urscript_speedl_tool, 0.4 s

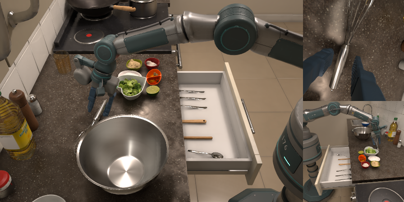R -218 700 710, -34 94 -10, -93 -31 18, 42. Camera 892, 0 69 73, 100 1 0

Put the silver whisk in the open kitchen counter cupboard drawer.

speedl(in_tool([-0.004, -0.008, 0.022, 0.00, 0.00, 0.00]), a=5)
rq_move(136)
